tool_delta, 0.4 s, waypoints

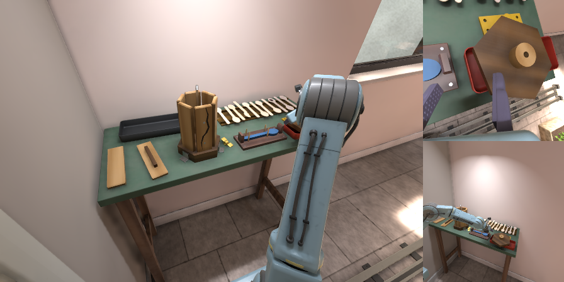R 393 427 745, 18 67 72, 85 -48 23, 69. Base. Head -21 38. Camera 1593, 0 61 79, 100 0 0

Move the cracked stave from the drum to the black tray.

R522408446495505427503 B500500500 E501500
